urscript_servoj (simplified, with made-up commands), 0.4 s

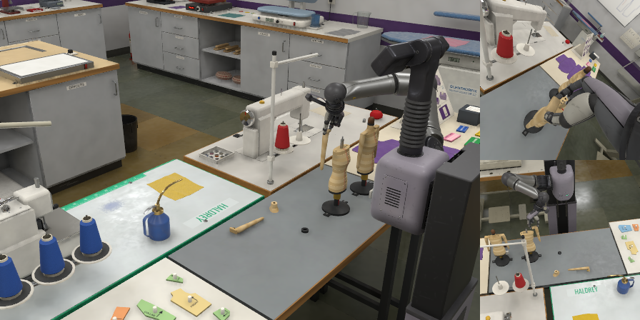R joints 147 53 48 117 88 99 -42, 457 -242 1104, 23 7 -97, 12 -99 -5, 20, tips 13 17 104, 13 60 105, 5 38 55, -8 36 49. Torso joints 778. Base. Camera -433 1238 1795, 60 -67 -43, -75 -66 0
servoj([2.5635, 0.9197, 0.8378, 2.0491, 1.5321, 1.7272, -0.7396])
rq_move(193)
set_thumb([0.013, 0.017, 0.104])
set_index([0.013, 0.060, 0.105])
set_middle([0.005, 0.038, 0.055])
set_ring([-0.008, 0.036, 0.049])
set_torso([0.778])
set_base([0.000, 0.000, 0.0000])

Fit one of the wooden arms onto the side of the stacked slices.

servoj([2.5058, 0.9136, 0.7892, 2.1384, 1.5730, 1.7489, -0.5320])
rq_move(240)
set_thumb([0.013, 0.023, 0.103])
set_index([0.013, 0.054, 0.104])
set_middle([0.005, 0.037, 0.054])
set_ring([-0.008, 0.036, 0.048])
set_base([0.000, 0.000, -0.0003])
